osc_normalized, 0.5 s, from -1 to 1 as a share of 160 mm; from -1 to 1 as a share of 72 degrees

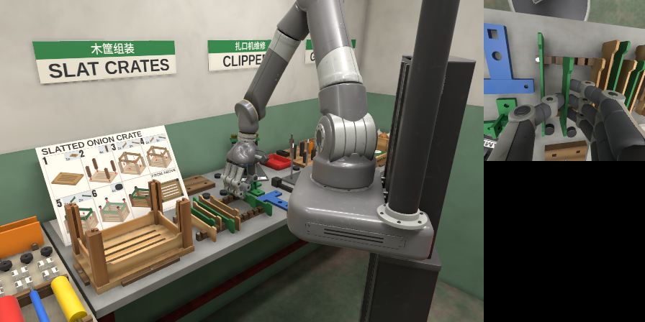R 389 -211 70, 8 13 -99, 51 85 15, 1, tips 0 -11 175, 30 14 177, 0 14 178, -30 13 178. Base. Camera 54 801 570, 29 -89 -34, -95 -31 0

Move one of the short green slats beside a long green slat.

[0.012, 0.018, -0.039, 0.000, -0.016, 0.007, 1.00, 0.000, 0.000, 0.000, 0.000, 0.000, 0.000, 0.000, 0.000, 0.000, 0.000, 0.000, 0.000, 0.000, 0.000, 0.000]
